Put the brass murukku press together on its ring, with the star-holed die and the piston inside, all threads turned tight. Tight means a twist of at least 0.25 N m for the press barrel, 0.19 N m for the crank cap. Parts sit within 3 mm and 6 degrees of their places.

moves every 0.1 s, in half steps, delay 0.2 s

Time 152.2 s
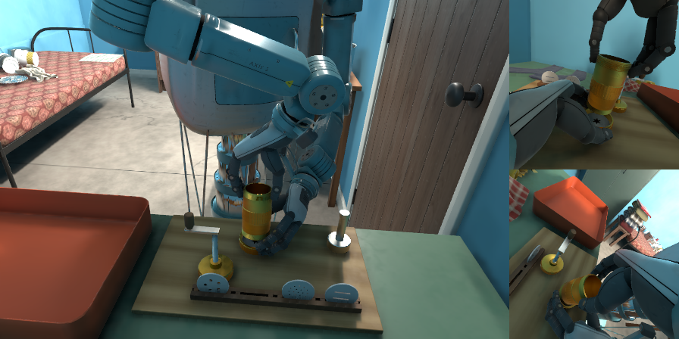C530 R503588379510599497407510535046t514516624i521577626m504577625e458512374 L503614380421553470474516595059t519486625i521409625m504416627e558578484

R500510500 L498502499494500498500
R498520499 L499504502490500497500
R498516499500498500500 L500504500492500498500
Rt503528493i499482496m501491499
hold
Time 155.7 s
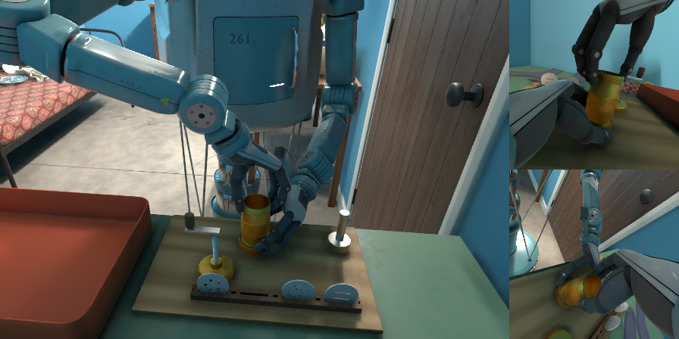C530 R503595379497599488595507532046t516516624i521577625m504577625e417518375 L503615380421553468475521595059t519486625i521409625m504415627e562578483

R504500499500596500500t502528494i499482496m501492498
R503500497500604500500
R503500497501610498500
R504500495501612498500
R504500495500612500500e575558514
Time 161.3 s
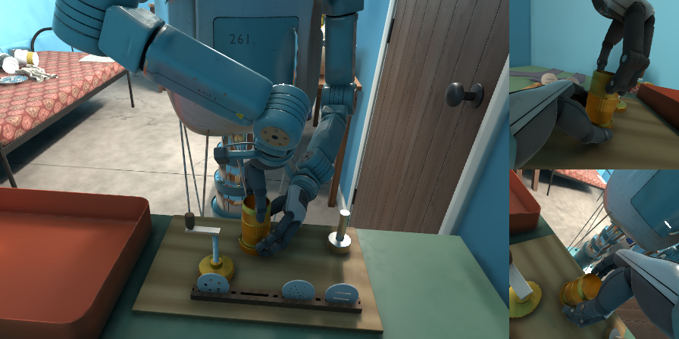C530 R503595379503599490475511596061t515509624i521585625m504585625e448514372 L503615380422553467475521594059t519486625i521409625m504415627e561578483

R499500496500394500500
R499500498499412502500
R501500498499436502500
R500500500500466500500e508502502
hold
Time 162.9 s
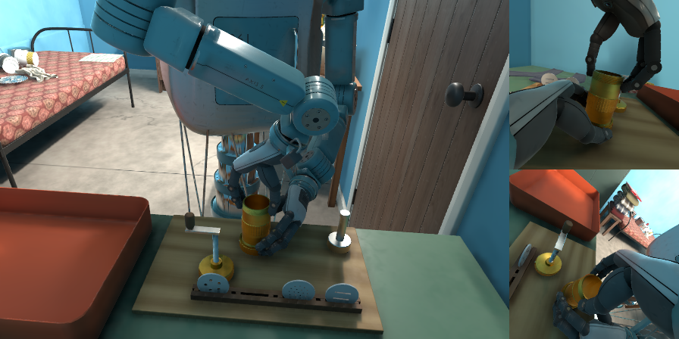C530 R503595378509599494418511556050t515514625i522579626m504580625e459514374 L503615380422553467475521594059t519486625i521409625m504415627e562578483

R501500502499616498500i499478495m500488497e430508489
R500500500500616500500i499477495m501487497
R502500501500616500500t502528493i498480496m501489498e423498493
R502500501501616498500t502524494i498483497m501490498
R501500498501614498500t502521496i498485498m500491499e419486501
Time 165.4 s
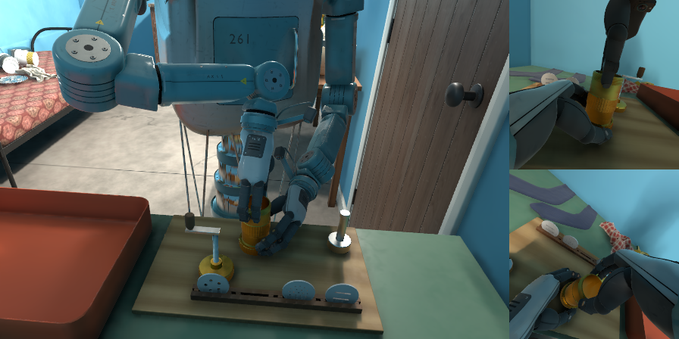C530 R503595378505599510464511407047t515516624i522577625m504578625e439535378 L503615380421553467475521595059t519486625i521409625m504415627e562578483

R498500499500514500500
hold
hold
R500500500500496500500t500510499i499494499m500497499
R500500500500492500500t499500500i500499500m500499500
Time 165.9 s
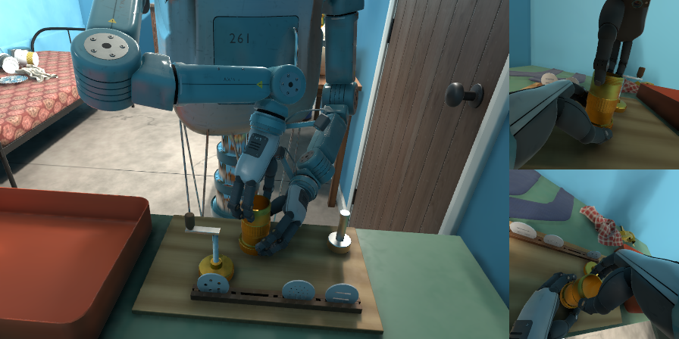C530 R503595378506599508443510419047t515516624i522577625m504578625e445535378 L503615380421553467475521595059t519486625i521409625m504415627e562577483

R500500500500476500500t500499500i500501500m500501500
R500500500500454500500t500499500i500501500m500502500e479476486
R502500501500424500500t500498500i500502500m500503500
R502500501500400500500t500498500i500503500m500503500
R502500501500386500500t499495500i500505500m500504500e432446483
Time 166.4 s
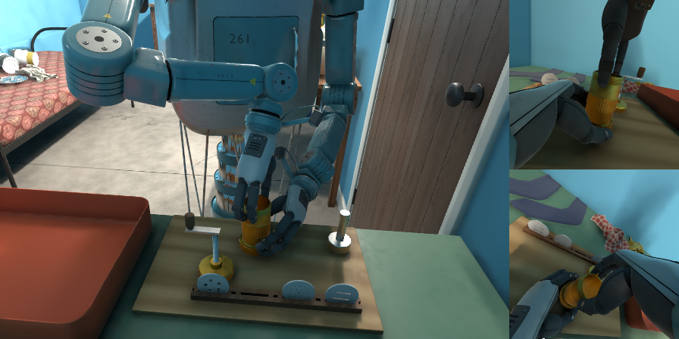C530 R503595379504599509464510407051t516513624i522579625m504580625e443532377 L503615380422553467474521594058t519485625i521409625m504415627e562578483

R500500500500382500500t500496500
R502498501500382500500t500498500i499502500e431444494
R501500502502384501500
R502500501502384501500e460438495
R499500502502386501500
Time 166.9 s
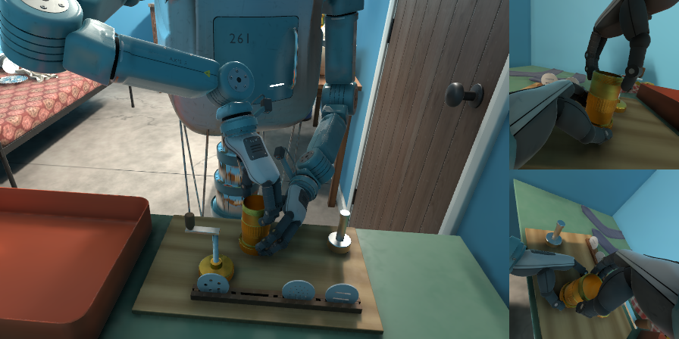C530 R503595379493599508560510420060t515509625i522584625m504584625e427520373 L503615380422553467475521594058t519485625i521409625m504415627e562577483

R500498500501400498500e517420490
R502498501502414499500
R501500502502424501500
R501498498500444500500e591414502
R502498492498464499500e543458503
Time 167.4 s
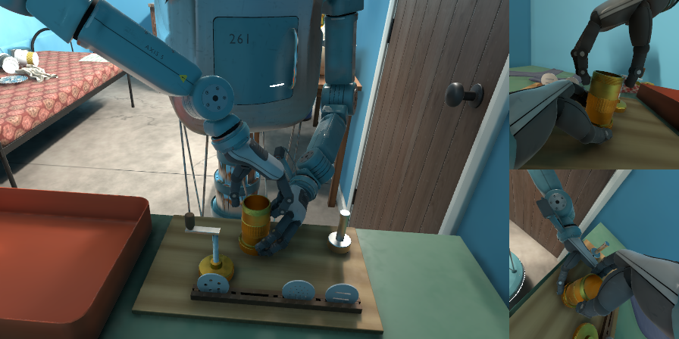C530 R503595380489599500599511498060t515509624i521584625m504584625e427501371 L503615380422553467475521594058t519485625i521409625m504415627e562578483

R501498496499474498500e488516499
R500500500501474498500
R498500501502472501500
R499500502499472502500
R499500502500472500500e477542500
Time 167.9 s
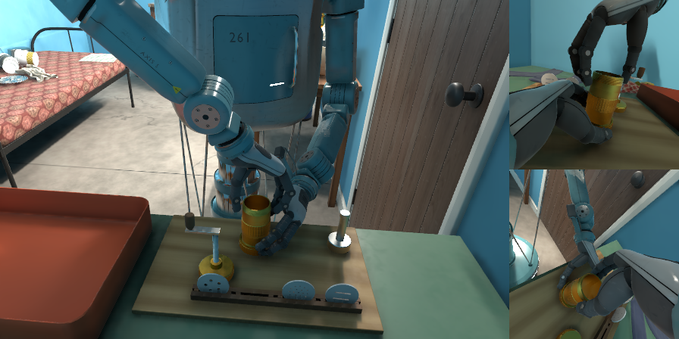C530 R503595379490599496595510528060t515509624i521584625m504584625e434495371 L503615380422553467474521594058t519485625i521409625m504415627e562577482

R500500500500474500500
R498502499500468500500e485544502
R500500500500438500500
R498502501500406500500
R498500499500386500500
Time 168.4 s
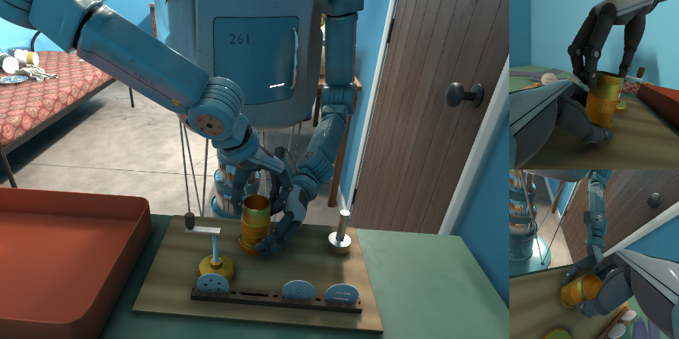C530 R503595379491599494583511554060t515509624i521584625m504584625e428505371 L503615380422553467475521594058t519485625i521409625m504415627e561578483

R498500499500382500500e577520500
R498500499499382502500
R498500499499382502500
R498500499499382502500e578498509
R499500498498382499500
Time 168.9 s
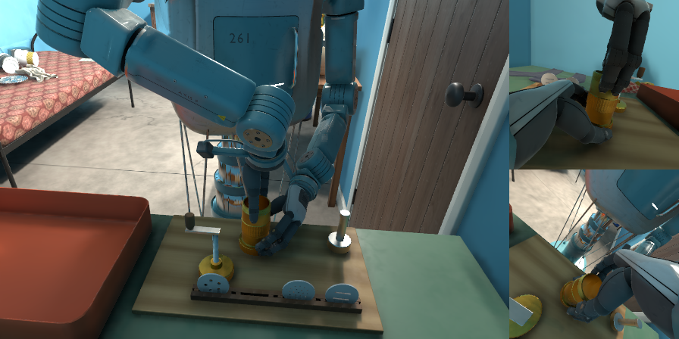C530 R503595379500599489500511599060t515509624i521584625m504584625e442514371 L503615380422553467475521594058t519485625i521409625m504415627e562577483

R499500496498384499500e563484511
R499500498498388501500
R499500498498406501500
R501502498499430502500e523486506
R501500498500462500500
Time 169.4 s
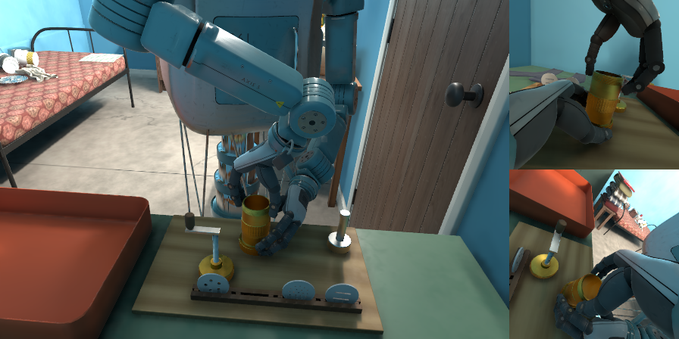C530 R503595379509599494415511552060t515509624i521584625m504584625e459512374 L503615380422553467475521594058t519485625i521409625m504415627e562577483

hold
hold
hold
Rt500505500i500495500m500495500
R500500500500504500500e496512499
R500500500500508500500t500505500i500495500m500495500e494518498
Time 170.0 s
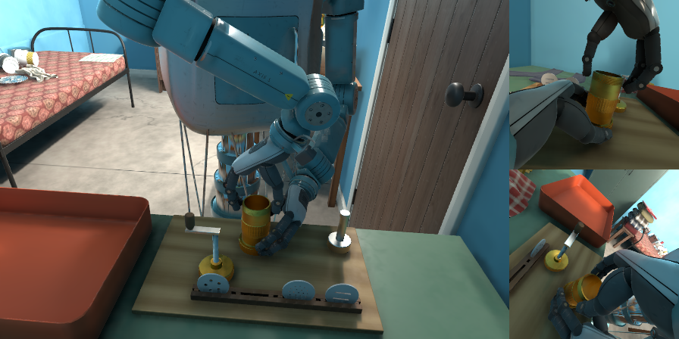C530 R503595378510599496405511530060t515509624i521584625m504584625e462510374 L503615380422553467475521594058t519485625i521409625m504415627e562577483

R498502499500512500500t500504500i500495500m500495500e490518499
R500500500500528500500t500506500m500498500
R500500500500548500500t501520497i500488498m500494499
R501500502500576500500t503533492i499480496m501490497
R501500502500598500500t503534491i499479495m501489497e461514491
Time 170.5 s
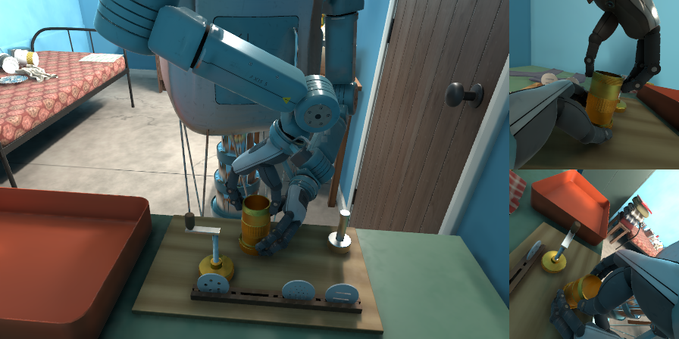C530 R502595378510599495409511540050t515513625i521578625m504578625e460514374 L503615380422553467475521594058t519485625i521409625m504415627e562577483

R501500502500610500500t503532492i499478496m500487497
R501500502500612500500t503528493i499481496m500488497e436506491
R501500502500614500500t502524495i499484497m500490498
R501500502498614499500t502520496i499487498m500492499e421500493
R502500501498614499500t502517497i499489498m500494499
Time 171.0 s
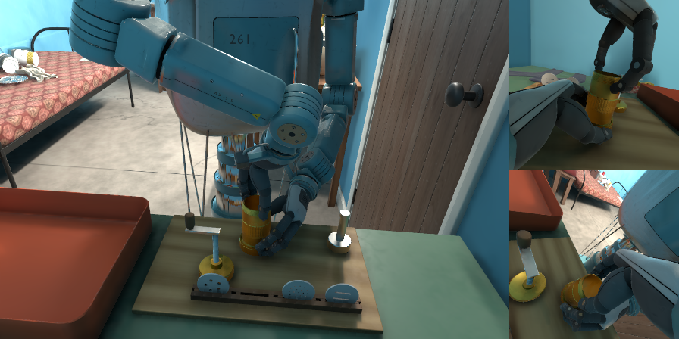C530 R502595379502599489470511595046t515516625i522577625m504578625e449517373 L503615380421553467475521594058t519485625i521409625m504415627e562578483

R502500501498612499500t501514498i499491499e421488499
R502502499501612498500t501513498i499492499
R502500499501612498500m501495499e437472503
R502500499500600500500
R501502498500584500500t501516498i500490499m501494499
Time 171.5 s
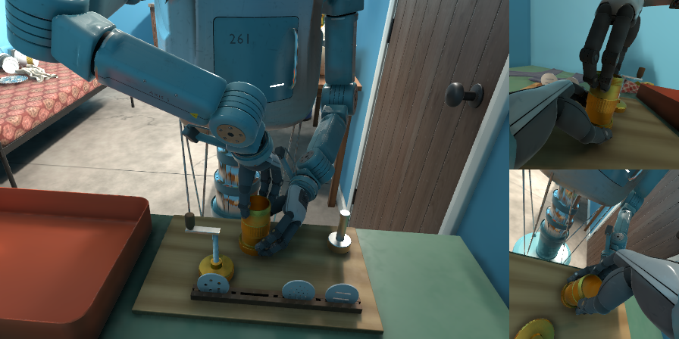C530 R503595379492599491564512576047t516515625i521577625m504578625e430516372 L503615380421553467475521594058t519485625i521409625m504415627e562578483

R501502498500576500500t501517497i500489498e479486502
R501500498500576500500m500493498
R501502498499576502500
R501502498499580502500
R501502498499592502500
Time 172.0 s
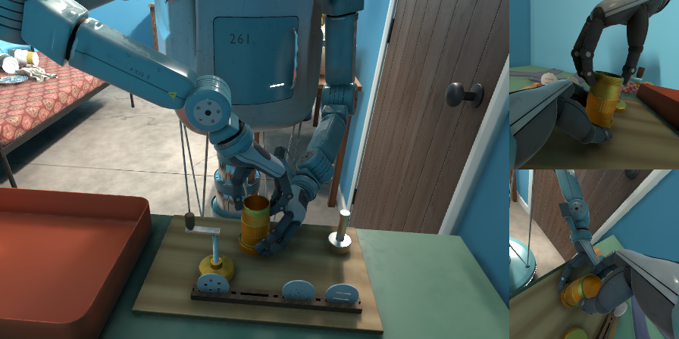C530 R503595379489599499599511510047t515515624i522577625m504578625e421511373 L503615380421553467475521595058t519485625i521409625m504415627e562578483

R499500496498606499500t502519497i499488498
R499500496498614499500m500492499
R499500496500616500500e545558508
R499500496499616502500
R499502498499614502500
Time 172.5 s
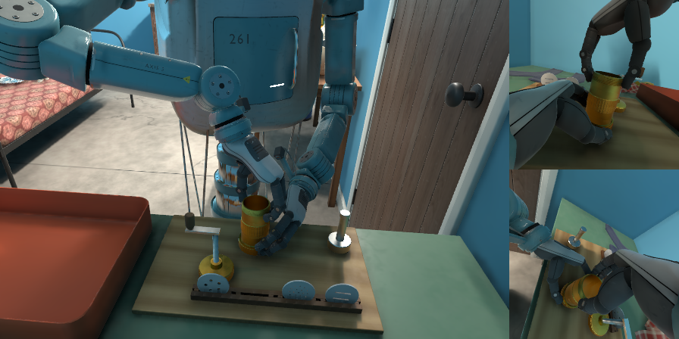C530 R503595379492599508573511433047t515515624i522577625m504578625e419525376 L503615380421553468475521595058t519485625i521409625m504415627e562578483

R499502498499614502500e575552514
R496500499500614500500e576542517
R496500499499614502500e577516507
R498502501499610502500t502518497i499489498m500493498e575488498
R498500501499592502500e560474492
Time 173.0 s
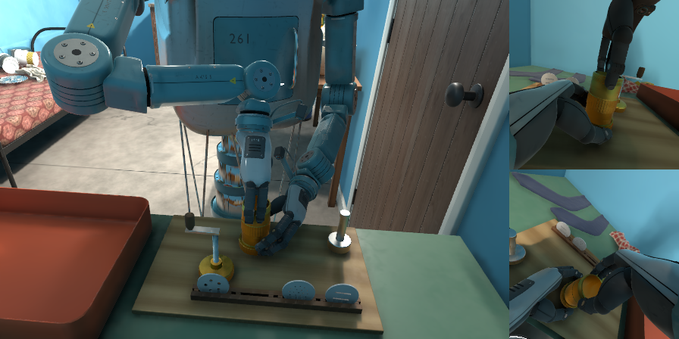C530 R503595378502599511481511402047t516515624i522577625m504577625e436538379 L503615380421553467475521595059t519486625i521409625m504415627e562578483

R498500501500568500500e539478494
R498500499500538500500
hold
hold
hold
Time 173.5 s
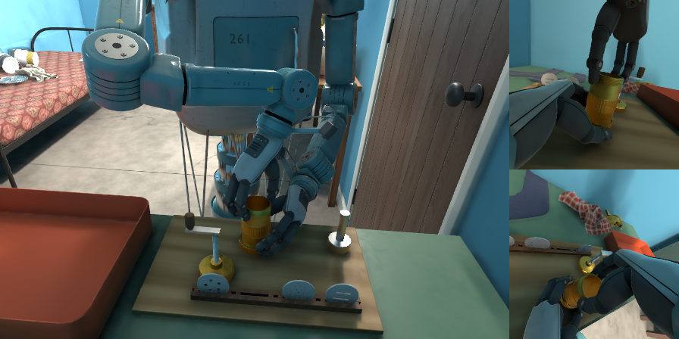C530 R503595378508599507422511438047t517515624i521577625m504577625e449535378 L503615380421553467475521595059t519486625i521409625m504415627e562578483

R500500500500496500500t500510499i499494500m500497500e501490496
R500500500500492500500t500499500i500499500m500499500e502480492
R500500500500476500500i500501500m500501500e497470487
R500500500500456500500t500498500i500501500m500502500
R502500501500426500500t499499500i500502500m500503500
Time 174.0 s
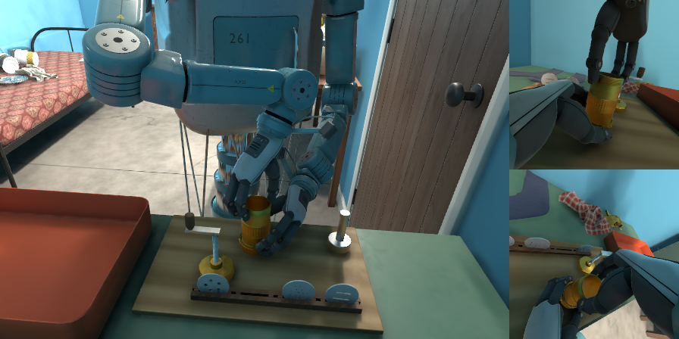C530 R503595378508599507424510435049t517513625i521578625m503578625e450533378 L503615380422553467475521594058t519485625i521409625m504415627e562577483

R502500499500402500500t499498500i500503500m500503500e460458481
R502500499500390500500t499496500i500505500m500505500
R502500501500388500500t499497500i500504500
R502500501502388501500t499498500m501503500
R502500501502388501500
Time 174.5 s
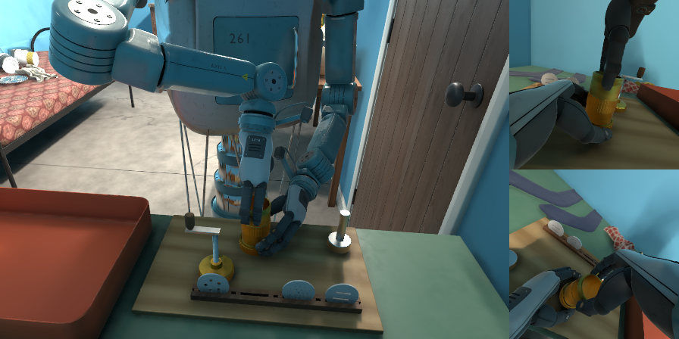C530 R503596378501599510490510401057t517510625i521583625m503582625e442524373 L503615380422553467475521594058t519485625i521409625m504415627e562578483

R501500502500388500500t499500500e437452495
R501500502501388498500
R499498502502388499500e469436498
R500498500502394501500
R501498498500422500500
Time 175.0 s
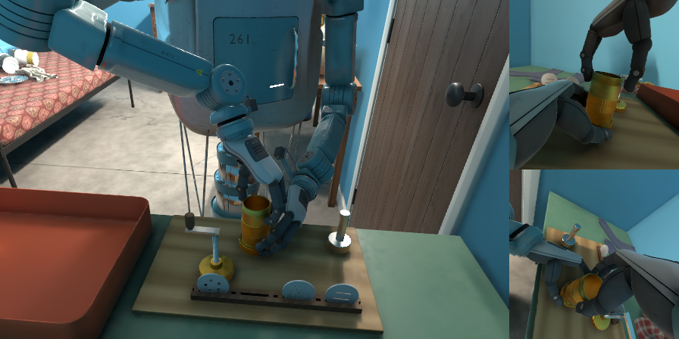C530 R503596379491599506578511439060t516509625i521584625m504584625e427512372 L503615380422553467475521594058t519485625i521409625m504415627e561578483

R502500499501452498500
R500500500502470499500e530460498
R500500500502474501500
R502500501500472500500
R500500500500472500500
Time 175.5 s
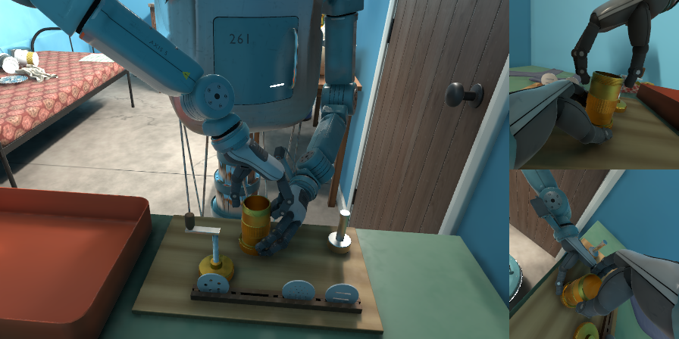C530 R503595379490599501599510489060t515509625i521584625m504584625e429499371 L503615380422553467475521594058t519485625i521409625m504415627e562578483

R498500499499474502500e545466504
R498500499499474502500e528478504 Le502498499
R500500500500474500500e508498502
R502500499500474500500
R501502502500476500500
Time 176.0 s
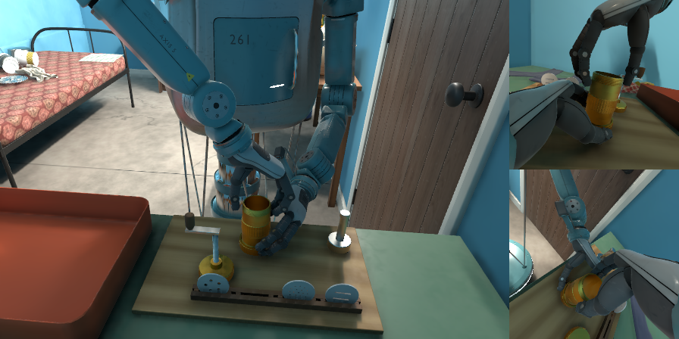C530 R503595379489599498599511513060t515509625i521584625m504584625e439490372 L503615380422553467475521594058t519485625i521409625m504415627e561578483

R499500502502476501500
R498500499500476500500
R498500499500474500500e471544500
R500500500500474500500
R500500500500476500500e483538502
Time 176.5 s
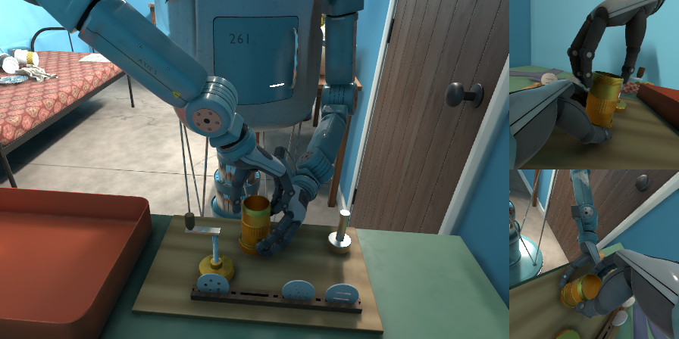C530 R503596379489599496593511534060t515509625i521584625m504584625e432498371 L503615380422553467475521594058t519485625i521409625m504415627e562578483

R500500500500476500500
R499500502500454500500e493550504
R498500499500420500500
R496502499500398500500
R498500499500388500500
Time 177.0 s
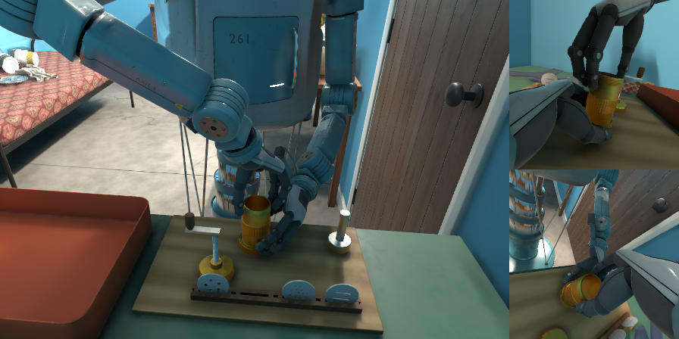C530 R503595379491599493578511562060t515509625i521584625m504584625e428508371 L503615380422553467475521594058t519485625i521409625m504415627e562578483

R498500501500386500500e577512500
R498500499500386500500
R499500498499388502500e581498506
R499500498499388502500
R499500498499386502500e565488512
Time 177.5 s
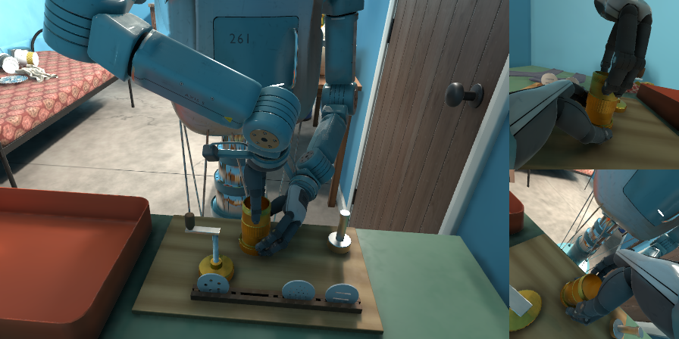C530 R503595379501599490491511599060t515509625i521584625m504584625e443516372 L503615380422553467475521594058t519485625i521409625m504415627e562578483

R499500498500388500500
R499500498500402500500e547484509
R501500498500422500500
R501500498500450500500
R500502500500478500500
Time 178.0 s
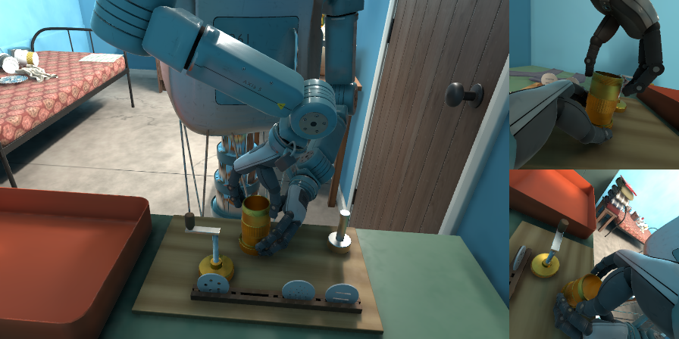C530 R502595378509599495415510551060t515509625i521584625m504584625e459514374 L503615380422553467475521594058t519485625i521409625m504415627e562578483

hold
R500500500
hold
Rt500503500i500497500m500497500
R500500500500502500500t500508500i500491500m500491500
R500500500500504500500t500501500i500499500m500499500
R500500500500506500500t500510499i500494499m500497499
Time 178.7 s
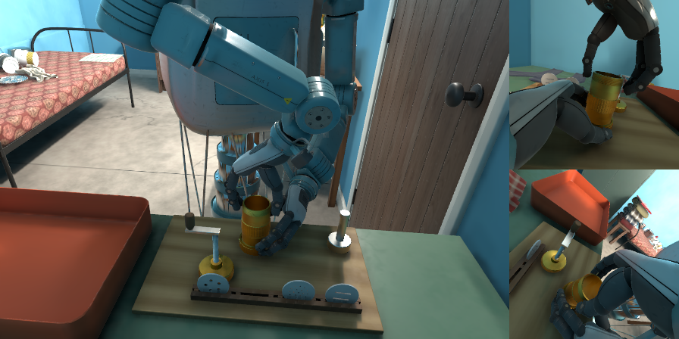C530 R503595378510599496408510537059t515510625i521584625m504584625e461512374 L503615380422553467475521594058t519485625i521409625m504415627e562578483

R500500500500514500500t501523496i499486498m500494498
R500500500500530500500t503536490i499477495m500487497
R499500502500550500500t503535490i499477495
R499500504500580500500t504536489i499475494m500486497e471508494
R499500504500604500500
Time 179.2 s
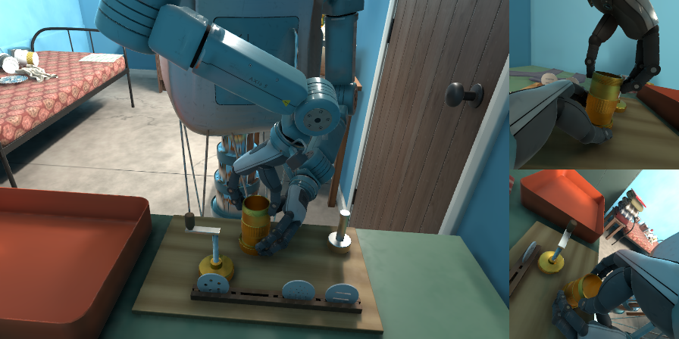C530 R503595378509599495413510547047t515516624i521578625m504579625e460513374 L503615380421553467475521594058t519485625i521409625m504415627e562578483

R501500502500614500500
R501500502500616500500t503535490i499477495m500488497e428506489
R501500502501616498500t503533491i499478496
R503500503498616499500t503530492i499480496m501490498e417494494
R504500501500616500500t502528493i499481496e422488497
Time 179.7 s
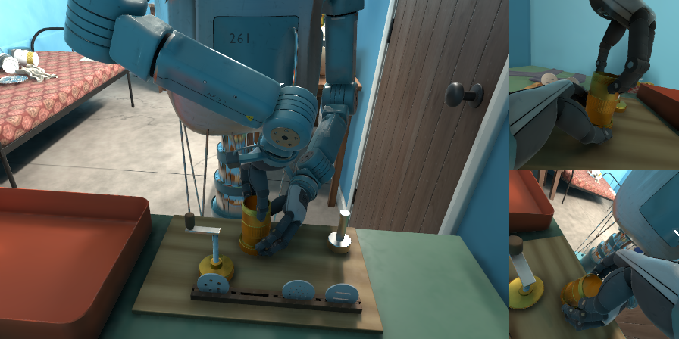C530 R502596379501599490481510598046t515516624i521577625m504578625e448516372 L503615380422553467475521594058t519485625i521409625m504415627e562577483

R504500501500614500500t502527494i500483497m501491499
R502502499501604498500t502525494
R502502499498596499500i499484497m500491498e456466501
R502502499498586499500t502524495i499485497m500492498
R502500499500574500500t502525495i499484497
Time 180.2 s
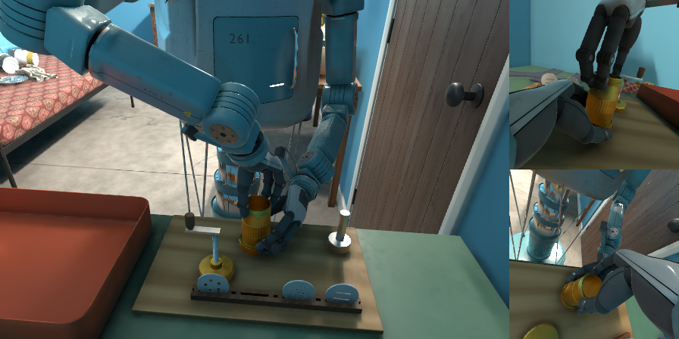C530 R503596379492599493572511569047t515516624i522577625m505578625e429513372 L503615380421553467475521594058t519485625i521409625m504415627e562577483

R501500498502566501500t502527494i499483497m500491498e494478500
R501502498502564501500t503528494
R502502501500570500500t503529493i499482496
R502502499499578502500
R503502497499586502500
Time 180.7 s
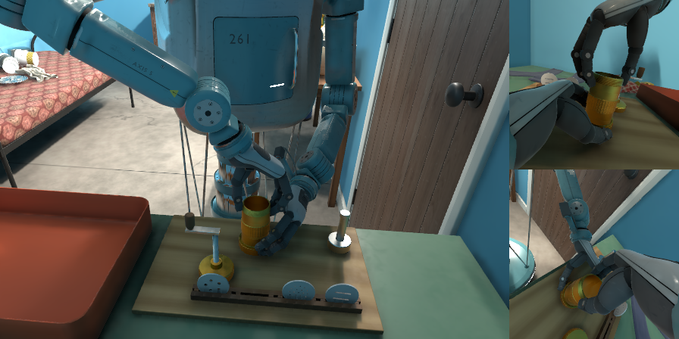C530 R503596379490599499599511511047t515516624i522577625m504578625e424506372 L503615380421553467475521595058t519485625i521409625m504415627e562578483

R501502496498598499500t504530493
R501504496498610499500e515568512
R500504494500618500500
R500504494499618502500
R499504496499618502500e572558509
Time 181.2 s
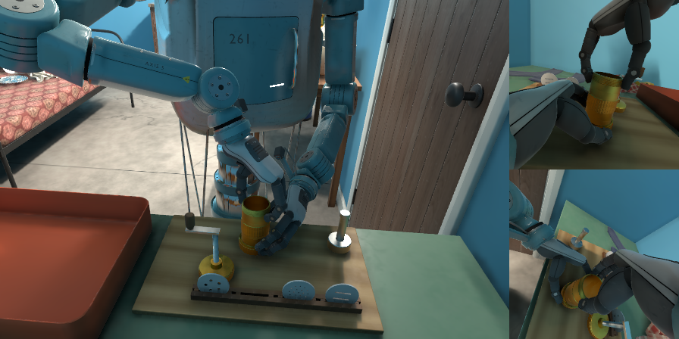C530 R503596379492599507577510437046t515516624i522577625m504577625e420522375 L503615380421553467475521595058t519485625i521409625m504415627e562578483

R497504497499614502500
R497504497499596502500
R496504499499572502500e548532513
R496504499501540502500
R498504499501516502500
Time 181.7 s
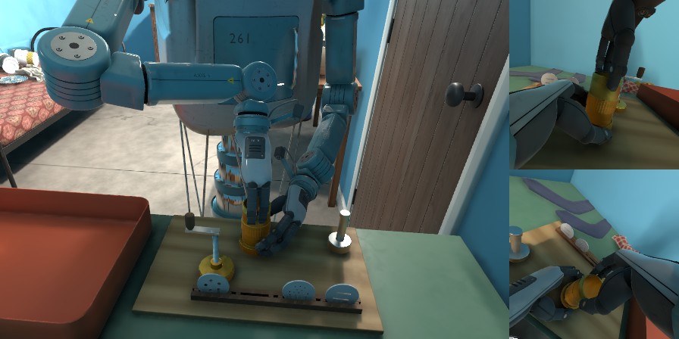C530 R504596378502599510490510401046t513516624i522576625m504578625e435536378 L503615380421553468475521595058t518485625i521409625m504415627e562577483

Rt506529493m500490498
hold
hold
R498504499501520502500e514502502
R498504499501540502500e529496500
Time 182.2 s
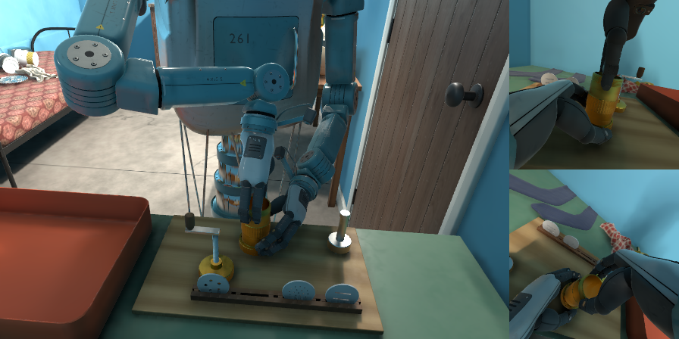C530 R503596378503600509473510404046t514516624i522576625m504578625e439538379 L503615380421553468475521595058t518485625i521409625m504415627e562577483

R498504499502548501500e536488495
R498504499502546501500e533482492
R498504499501532502500t508529493i498483497
hold
R498504501
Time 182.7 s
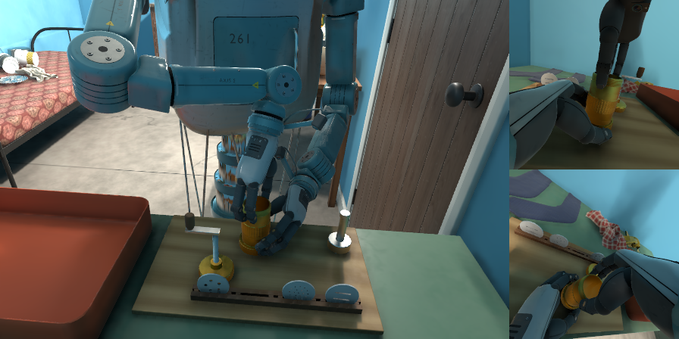C530 R503596378506599508447510416046t513516624i522576625m504578625e445535378 L503615380421553468475521595058t518485625i521409625m504415627e562578483

hold
Rt510529494m500491498
R496504501502516501500e509492498
R496504501502542501500e523490498
R496504501504548501500e525492501
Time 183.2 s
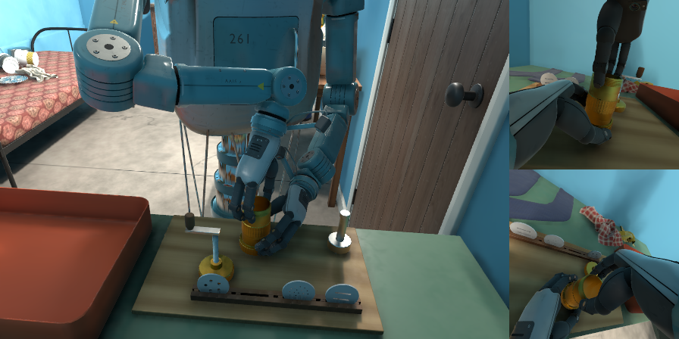C530 R503596378506600507442509419046t513515624i522576625m505578625e446535378 L503615380421553468475520595058t517485625i521409625m504414628e562578482

R498504501503530503500
hold
R499504504502504501500t508528494i498485497
Rt509527494
hold
